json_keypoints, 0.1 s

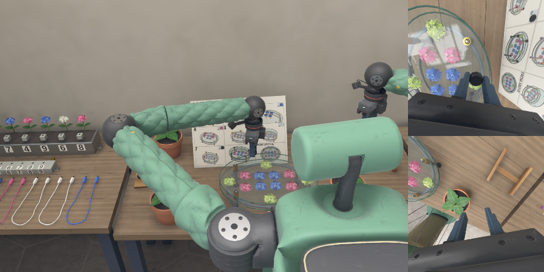R 629 -274 303, 0 0 -100, 65 -76 0, 39. L 685 138 168, 0 0 -100, 97 -26 0, 28. Camera -555 257 1168, 80 5 -59, 1 -100 -7
{"right": {"points": [629.3, -274.1, 422.6, 609.9, -251.5, 302.6, 648.1, -296.6, 302.6]}, "left": {"points": [685.0, 137.0, 287.8, 707.6, 131.4, 167.7, 661.5, 143.8, 167.9]}}

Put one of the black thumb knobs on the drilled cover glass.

{"right": {"points": [629.0, -274.3, 422.7, 609.7, -251.7, 302.7, 647.9, -296.9, 302.6]}, "left": {"points": [675.6, 82.9, 292.4, 685.6, 80.2, 172.5, 666.1, 84.7, 172.4]}}
